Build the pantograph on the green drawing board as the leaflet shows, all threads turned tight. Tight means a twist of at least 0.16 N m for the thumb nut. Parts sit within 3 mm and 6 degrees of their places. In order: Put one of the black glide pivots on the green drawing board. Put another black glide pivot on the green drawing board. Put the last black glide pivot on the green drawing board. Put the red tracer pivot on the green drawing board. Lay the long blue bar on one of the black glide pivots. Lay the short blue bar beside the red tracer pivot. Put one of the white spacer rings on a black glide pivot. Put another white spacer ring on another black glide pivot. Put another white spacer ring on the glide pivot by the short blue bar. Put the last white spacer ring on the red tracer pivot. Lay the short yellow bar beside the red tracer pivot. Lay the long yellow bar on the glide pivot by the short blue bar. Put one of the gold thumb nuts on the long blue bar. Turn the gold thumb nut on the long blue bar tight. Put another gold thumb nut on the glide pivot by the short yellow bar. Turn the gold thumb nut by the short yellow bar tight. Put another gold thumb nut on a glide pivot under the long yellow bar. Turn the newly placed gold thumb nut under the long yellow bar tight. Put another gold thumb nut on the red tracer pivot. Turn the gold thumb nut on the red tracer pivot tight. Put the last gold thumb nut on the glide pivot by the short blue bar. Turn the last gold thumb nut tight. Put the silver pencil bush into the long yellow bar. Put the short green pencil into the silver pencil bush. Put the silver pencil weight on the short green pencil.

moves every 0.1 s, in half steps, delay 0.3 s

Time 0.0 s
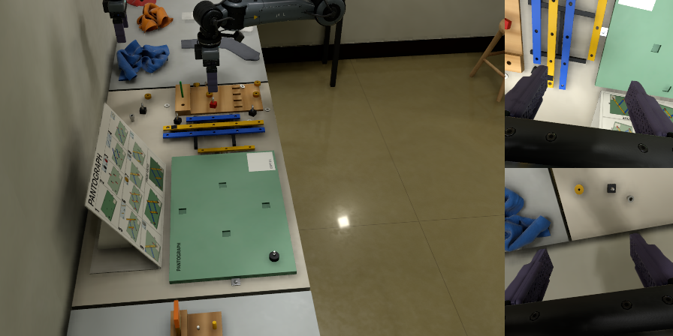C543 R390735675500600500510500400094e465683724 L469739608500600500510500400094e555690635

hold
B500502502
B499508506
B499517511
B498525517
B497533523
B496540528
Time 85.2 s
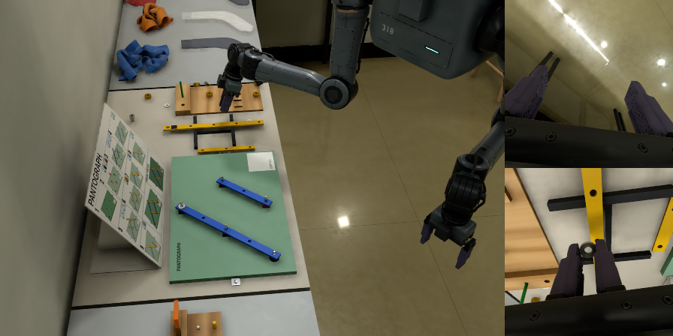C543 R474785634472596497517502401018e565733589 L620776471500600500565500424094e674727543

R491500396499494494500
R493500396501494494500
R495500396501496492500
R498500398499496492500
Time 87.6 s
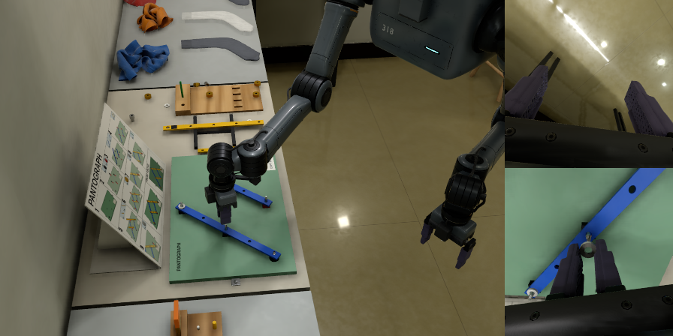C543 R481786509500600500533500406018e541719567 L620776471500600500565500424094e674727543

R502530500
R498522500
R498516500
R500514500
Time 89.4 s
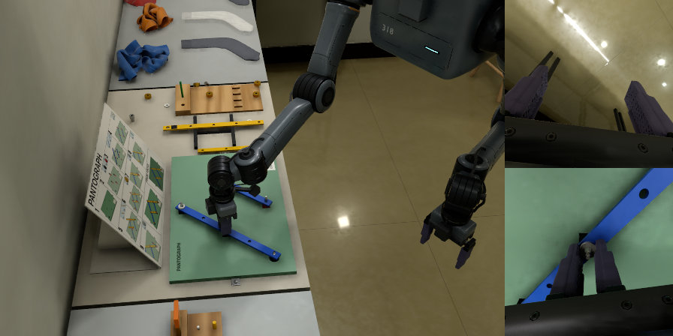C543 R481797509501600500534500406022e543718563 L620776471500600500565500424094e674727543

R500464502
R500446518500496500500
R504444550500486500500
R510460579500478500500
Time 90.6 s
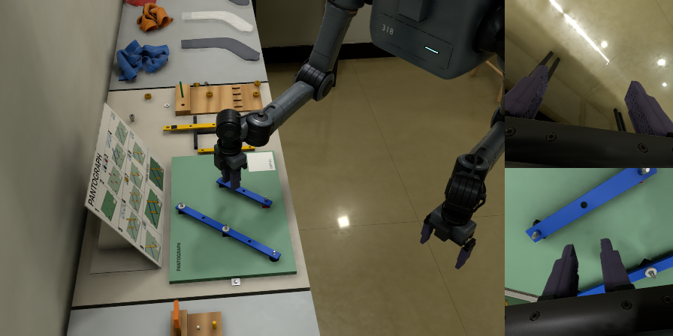C543 R485784544500600499564500423029e547732599 L620776471500600500565500424094e674727543

R512502601500470500500
R513502603500470500500
R513500603502472500500
R512500601502472500500
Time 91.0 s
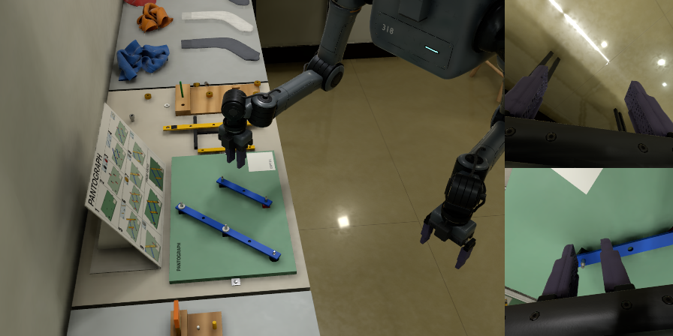C543 R488784568500600499579500439029e556734615 L620776471500600500565500424094e674727543

R512500601500470500500
R512502601500470500500
R513502603502472500500
R513500603502472500500
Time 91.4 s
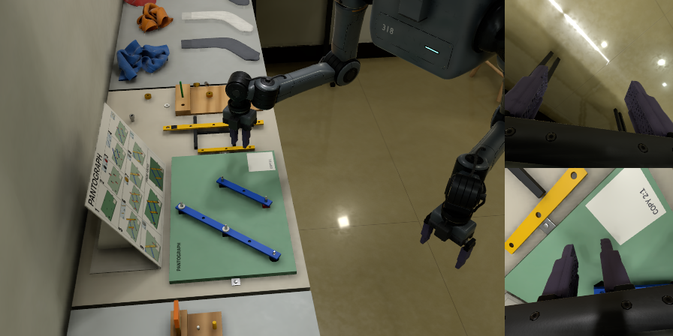C543 R491784591500600499591500459029e569734622 L620776471500600500565500424094e674727543

R512500601502470500500
R512504601502470500500
R510508601500472500500
R510518598500474500500
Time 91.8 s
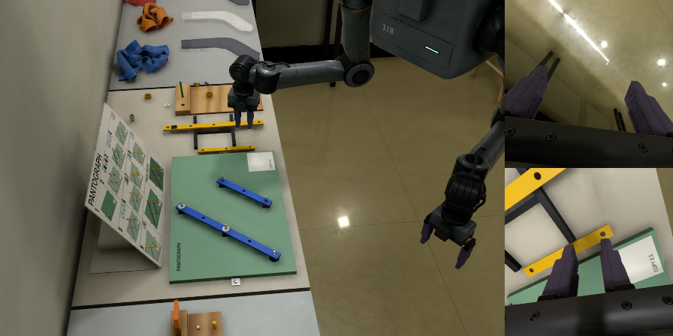C543 R494784614500600500598500480029e580734620 L620776471500600500565500424094e674727543

R511532587502474502500
R508542566502480502500
R504546536500490500500
R500536514500496500500
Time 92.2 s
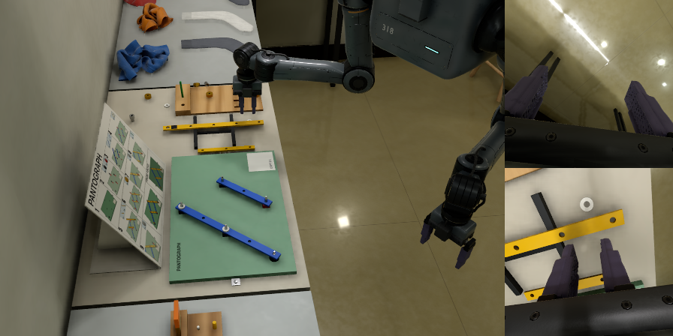C543 R496787636500600499600500502029e582734612 L620776471500600500565500424094e674727543

R498518502
hold
hold
hold
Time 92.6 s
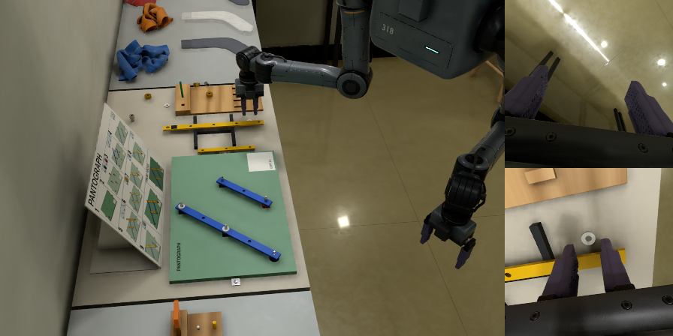C543 R497796644500600499600500509029e578735606 L620776471500600500565500424094e674727543

hold
R500522500
R498544500
R498542498
R500530500502500500500
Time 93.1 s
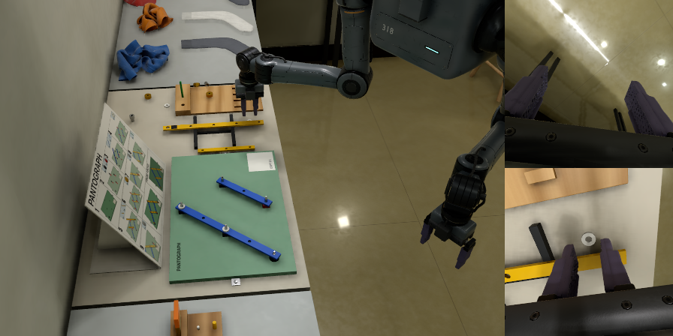C543 R497796643500600500600500509029e578735606 L620776471500600500565500424094e674727543

R500514502
R500504502
hold
hold
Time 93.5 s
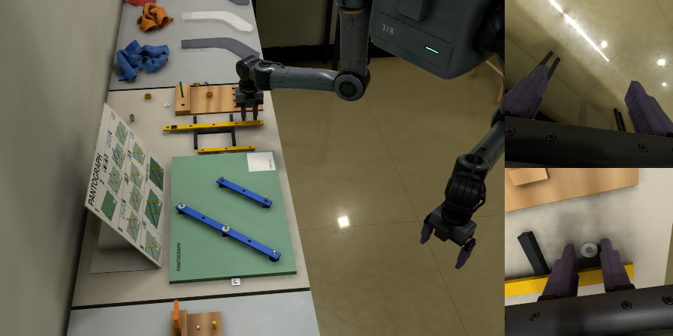C543 R497804643500600500600500509029e576735603 L620776471500600500565500424094e674727543

R500500500500500500470
hold
hold
hold
hold
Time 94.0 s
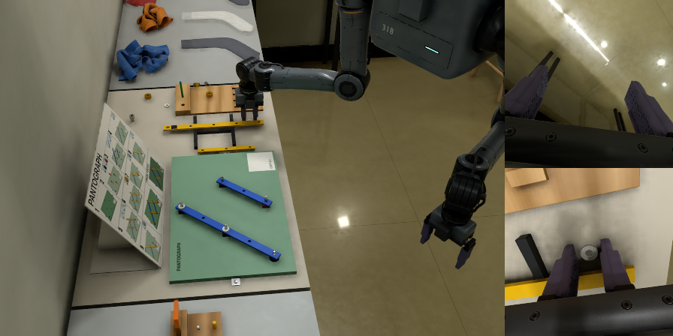C543 R497805644500600500600500509029e575735603 L620776471500600500565500424094e674727543

hold
R500496500
R500476500
R500452496
R494436481
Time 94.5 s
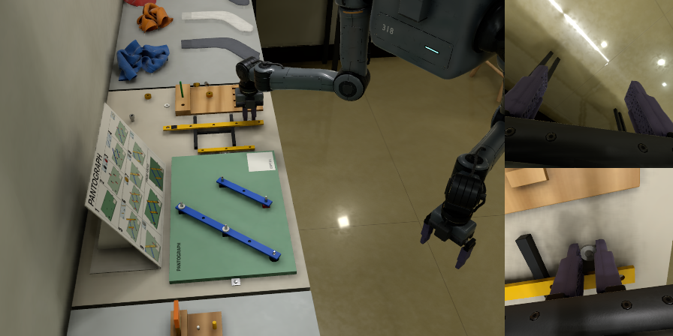C543 R497805644500600500600500509018e575735603 L620776471500600500565500424094e674727543

R489430461e519498542
R486444435e515498544
R482464416e507498537
R479482406e495500529
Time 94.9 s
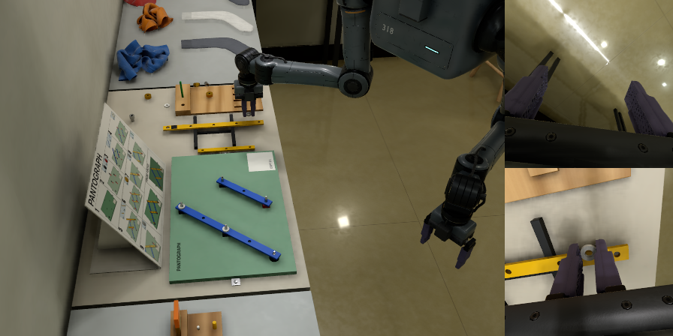C543 R496793641500600501600500509018e579735607 L620776471500600500565500424094e674727543

R476492402e484500520
R474496402e475502513
R476500404e469502508
R476500402e462504503
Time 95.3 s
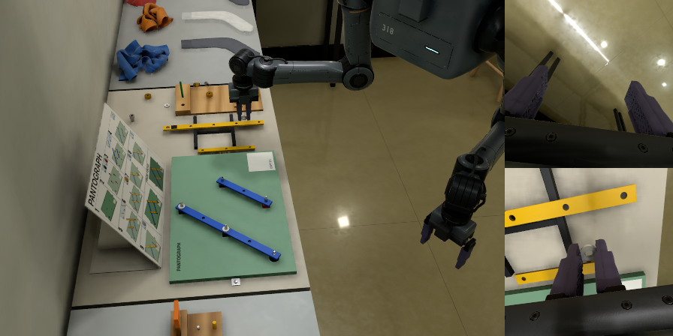C543 R492786622500600501600500509018e581734616 L620776471500600500565500424094e674727543

R476500402e457504497
R476500402e454502489
R476500404e451502482
R476500404
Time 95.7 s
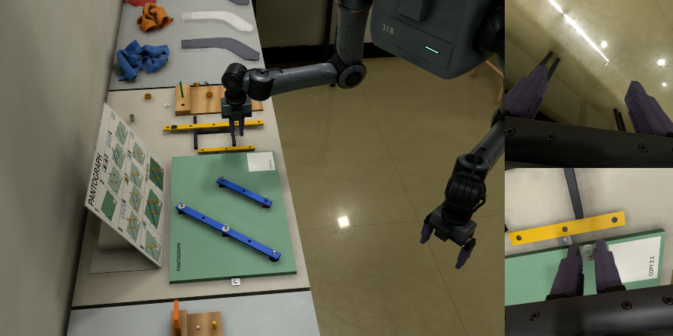C543 R487786600500600501600500509018e574735619 L620776471500600500565500424094e674727543

R476500404
R477498406
R479498412
R484500431
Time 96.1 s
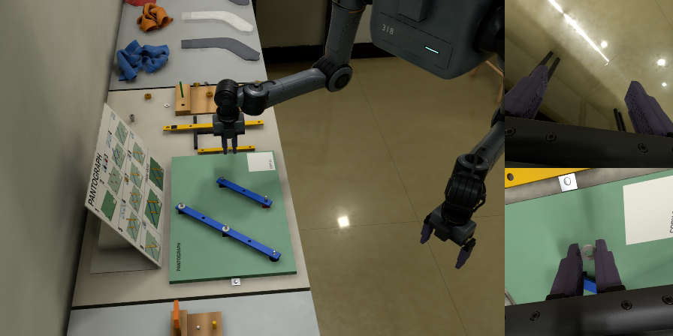C543 R482786578500600501600500509018e563735616 L620776471500600500565500424094e674727543

R488500451
R495500474
R499500492
hold
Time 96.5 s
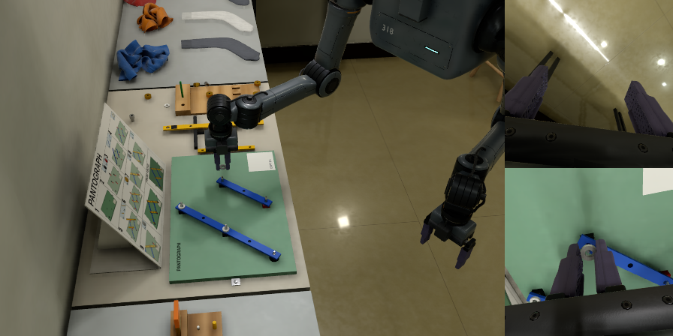C543 R477786561500600501600500509018e553734607 L620776471500600500565500424094e674727543

hold
hold
R500516500
R500532502
R500530500
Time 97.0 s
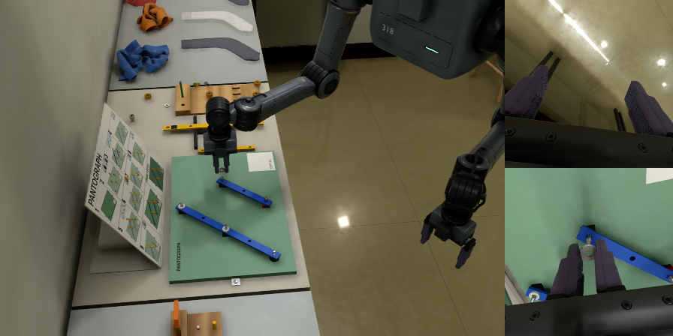C543 R477786559500600500600500509018e552734605 L620776471500600500565500424094e674727543

R500520500
R500516500
R500516500
R500514500
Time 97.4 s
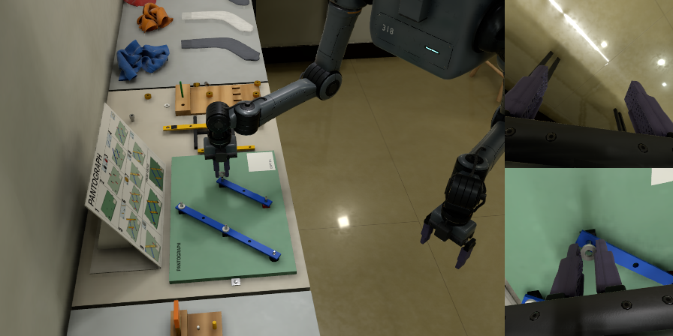C543 R477791559501600500600499509018e553734603 L620776471500600500565500424094e674727543

R500514500
R500514500
R500514500
R500508500500500502500
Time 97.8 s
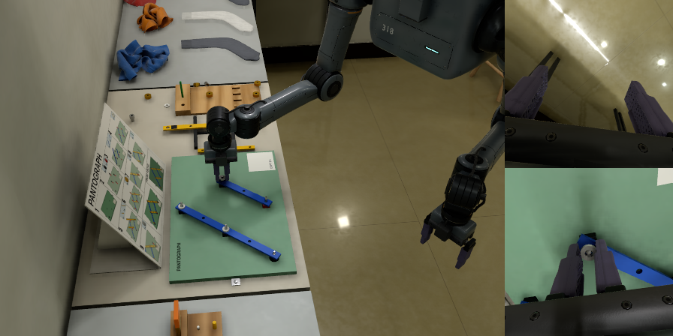C543 R477794559500600500600500509018e554734601 L620776471500600500565500424094e674727543

hold
hold
R500502502500500500511
hold
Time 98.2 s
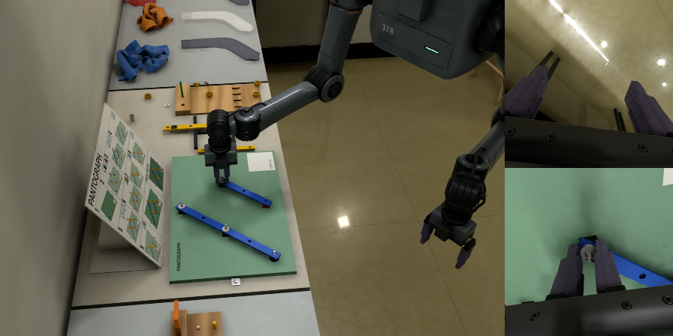C543 R477797559500600500600500510018e555734600 L620776471500600500565500424094e674727543

hold
hold
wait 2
R502498502
R500478504
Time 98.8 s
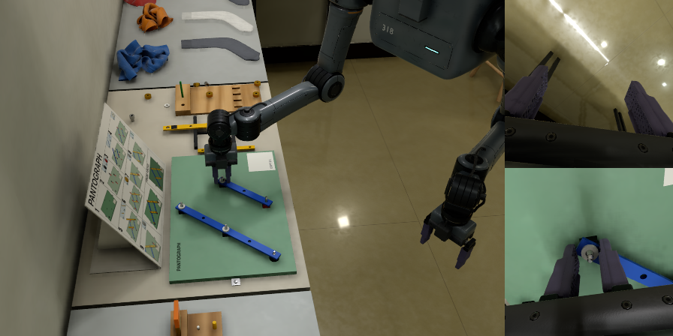C543 R477797559499600500600501510029e555734600 L620776471500600500565500424094e674727543

R494456513500504500500
R481462547500518500500
R471482580500530500500
R467496597500536498500
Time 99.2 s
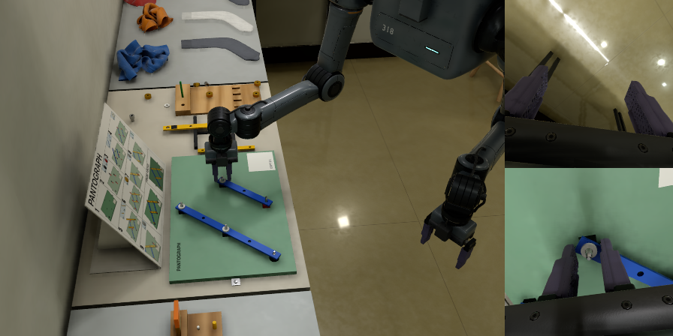C543 R477794560499600500600500509029e555734601 L620776471500600500565500424094e674727543

R466500599500538498500
R464500599500538500500
R464498599500536502500
R464500599502536500500
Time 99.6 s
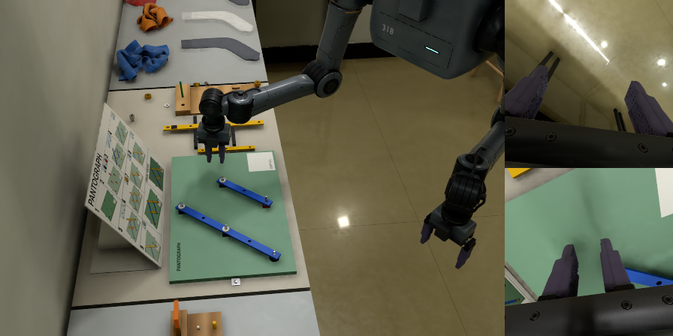C543 R471790577500600500599500486029e553734606 L620776471500600500565500424094e674727543

R464500601502538500500e465492510
R464498599500538500500
R465500597500536500500
R467504597502536500500
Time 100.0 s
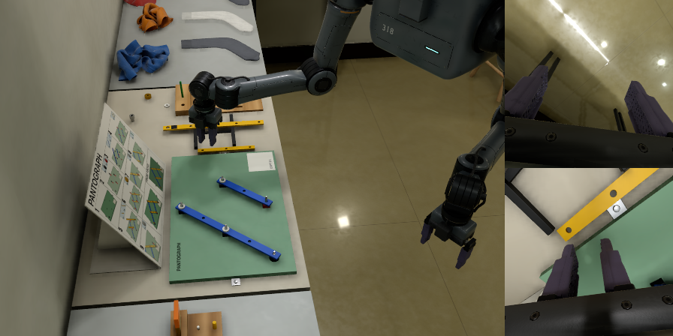C543 R462790600500600500591500458029e550734609 L620776471500600500565500424094e674727543

R469508590502534500500
R476518565500524502500
R485526540500514502500
R496520517
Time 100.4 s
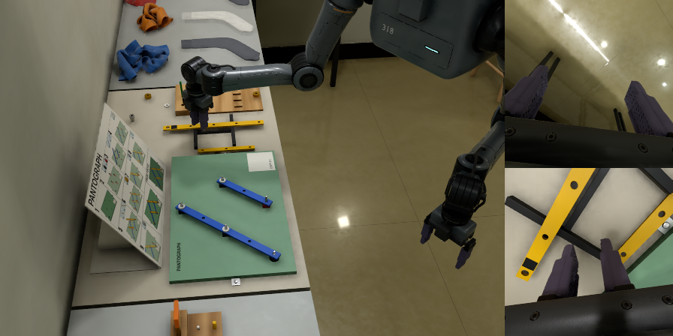C543 R455790622500600500575500434029e541731611 L620776471500600500565500424094e674727543

R498506504502502500500
hold
hold
B500499500
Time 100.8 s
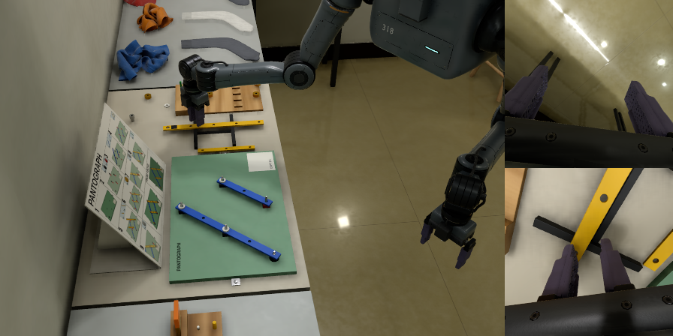C543 R452794629500600500568500427029e536729610 L620776471500600500565500424094e674727543

B500492500
R500500500 B500479500
B499465500
B498454500
B498446500
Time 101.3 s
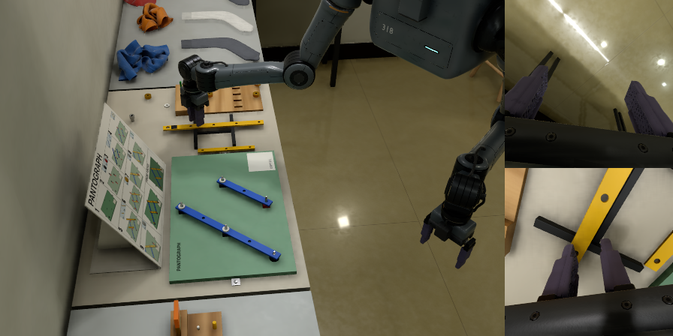C543 R452795630500600500568500427029e535729611 L620776471500600500565500424094e673727544

B499442500
B499443501
B499447501
B499455500
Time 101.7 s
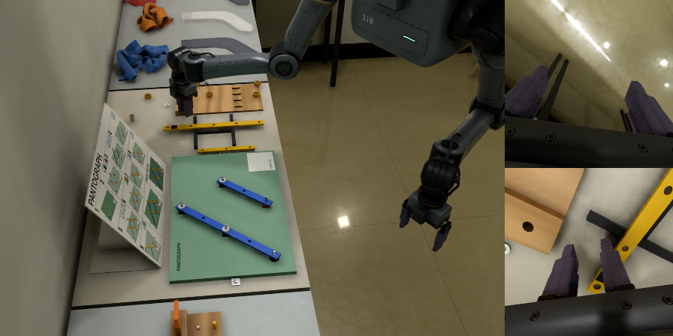C543 R439794645500600500568500427029e523729626 L607776487500600500565500424094e661727559

B499467500
B499480500
hold
hold
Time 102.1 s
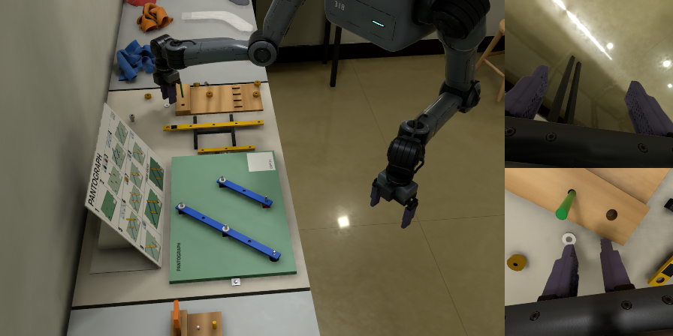C543 R423794664500600500568500427029e508729644 L592776506500600500565500424094e646727577

hold
hold
hold
hold
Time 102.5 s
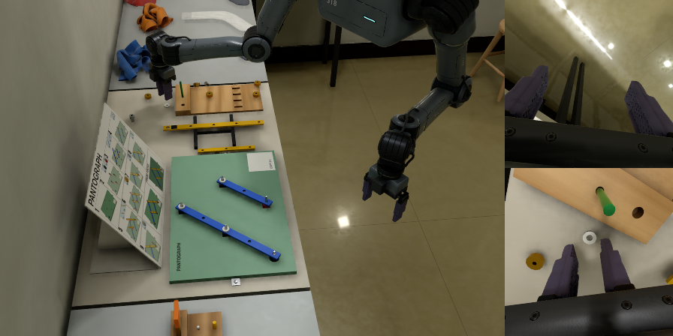C543 R421794667500600500568500427029e505729648 L589776509500600500565500424094e643727581

hold
hold
hold
hold
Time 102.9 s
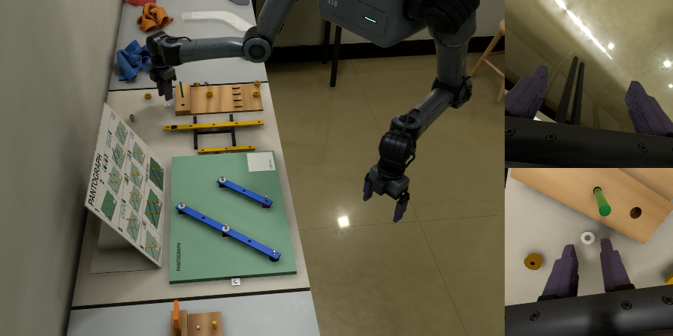C543 R421794667500600500568500427029e505729648 L589776509500600500566500424094e643727581

hold
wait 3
R500516500500508500500
R498532502500516500500
R498538502500518500500
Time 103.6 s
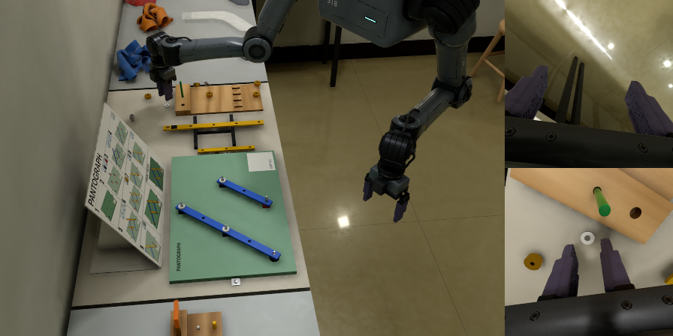C543 R421794667500600500568500427029e505729648 L589776509500600500565500424094e643727581

R498536502500514500500
R500528500500508500500
R500518500
R502510500
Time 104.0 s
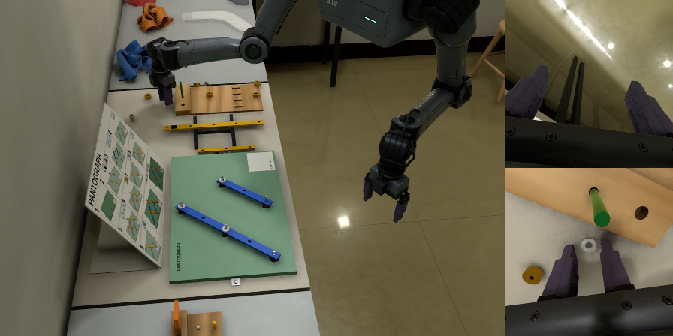C543 R420801668500600500560500420029e502728645 L589776509500600500565500424094e643727581

hold
hold
hold
hold
